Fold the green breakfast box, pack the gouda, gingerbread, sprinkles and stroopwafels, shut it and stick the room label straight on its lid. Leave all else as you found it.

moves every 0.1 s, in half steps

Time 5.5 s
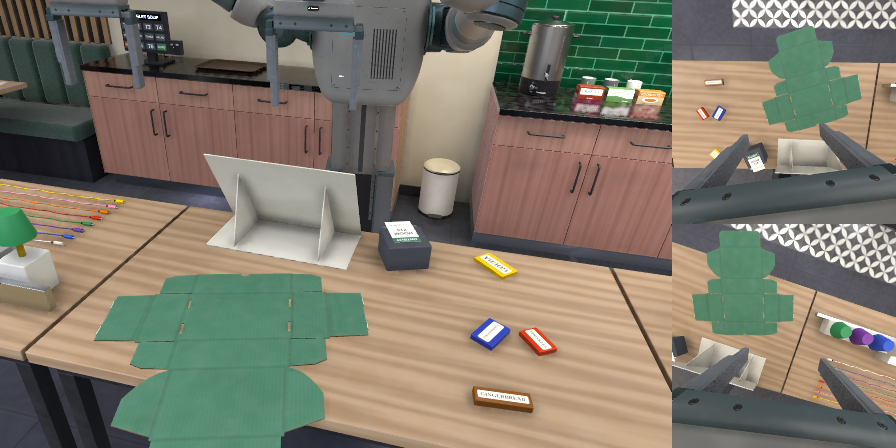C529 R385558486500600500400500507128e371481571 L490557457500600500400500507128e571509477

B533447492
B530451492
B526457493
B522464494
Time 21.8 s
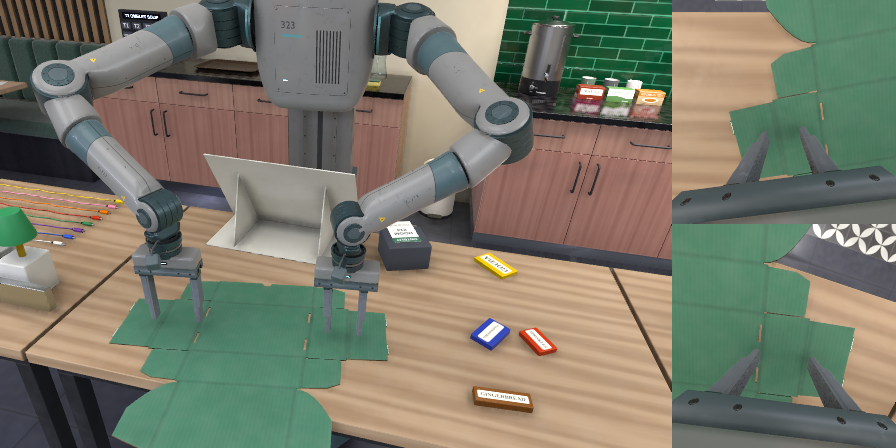C529 R418674451501600500400501507088e361561497 L514674444499600500400499508048e586564465

R361462517500498487460 L627462506500498513500e632464552
R363470513500498487460 L627472504500498513500e625470559
R399480508499498490460 L594482501501498510500
R446488505500500494488 L552490500
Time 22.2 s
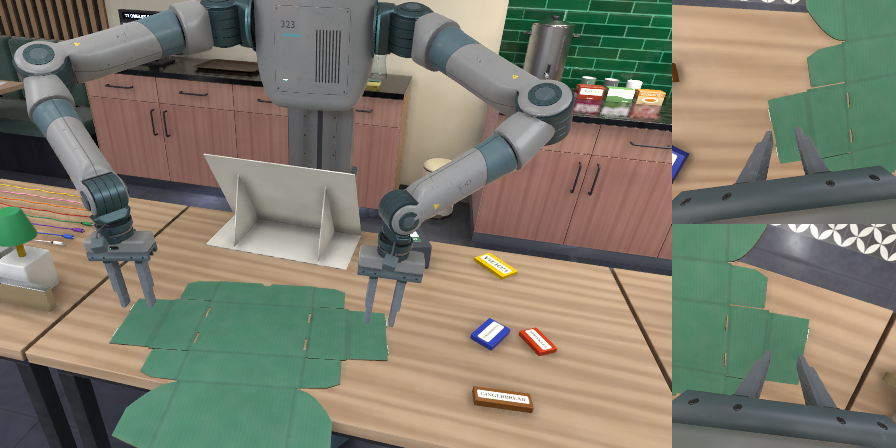C529 R396669454508600500401508506048e346555511 L533669445492600500401492507040e606559474

R481496503
hold
hold
R501498504498500501500 L500498503
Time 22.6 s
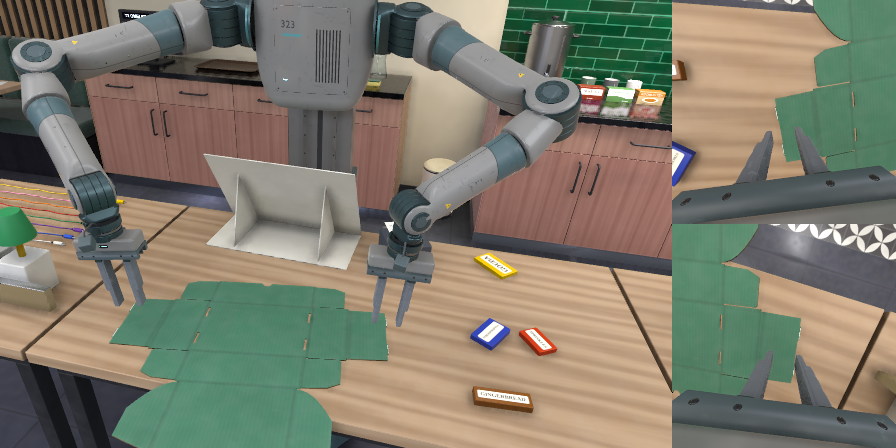C529 R394669454509600500401509507040e345555512 L535669445491600500401491507040e608558475

R501498504
hold
hold
hold
hold
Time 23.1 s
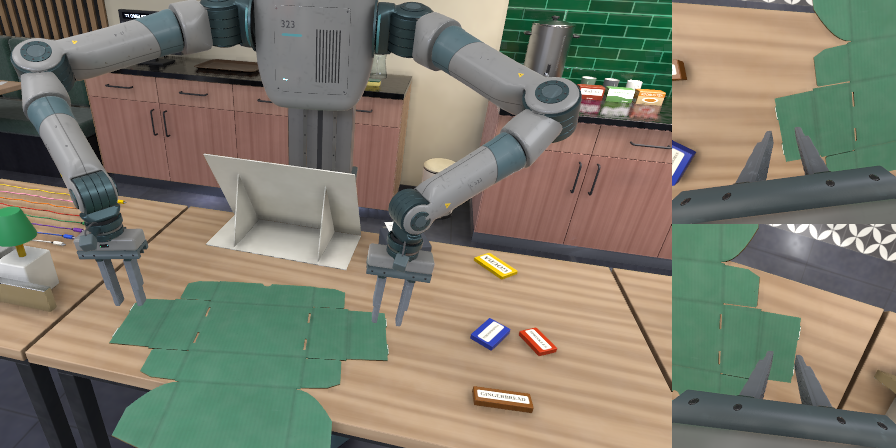C529 R394669454509600500401509506040e345555513 L535668445491600500401491507040e608558475

hold
R493534501500498500500 L492534512500498500500
R484566500500496500500 L486566520500496500500
R484574500 L486576523
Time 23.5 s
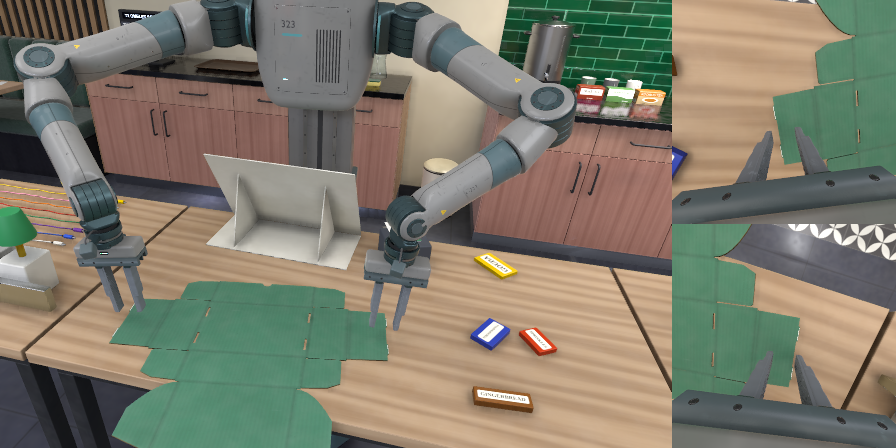C529 R392675454509600500401509505040e346558512 L534675447491600500401491506040e607561475

R490556501 L491558513
R497536500 L497538505
R500528503 L501528504
L503518503
